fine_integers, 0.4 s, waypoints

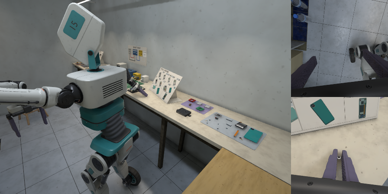R 83 -647 817, -68 -34 -65, -45 90 0, 12. L 288 328 915, 0 0 -100, 0 -100 0, 128. Base. Camera -619 566 1446, 46 -78 -42, -86 -52 2
8310,-64703,81696,5201,-22248,2478,1207,28791,32754,91504,31414,10,9,12800,0,0,0

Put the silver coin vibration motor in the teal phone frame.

8315,-64701,82195,5193,-22157,2459,627,28792,32751,91503,31414,10,8,12800,1,7,1
